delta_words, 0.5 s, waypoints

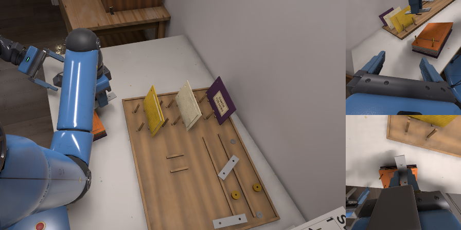R -158 633 493, 6 100 3, 63 -1 -78, 23. L -324 677 624, 91 37 -18, -36 49 -79, 94. Base. Camera 758, 9 81 58, 99 -11 0

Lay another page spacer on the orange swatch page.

R left 93 down 22 away 23 tipnear 2 cw 7 tipleft 4 close 23 L near 1 B500500500
